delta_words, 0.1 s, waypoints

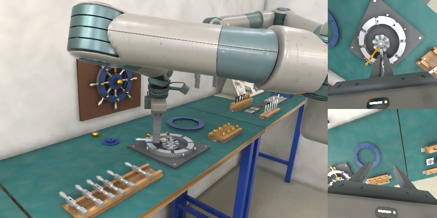R 204 229 1160, 0 100 0, 90 0 43, 87. L -11 364 840, -1 99 17, 7 17 -98, 9. Base. Camera 1186, 1 29 96, 100 -4 0

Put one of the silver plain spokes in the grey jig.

R right 0 ccw 1 L down 7 near 1 close 9 B500500500
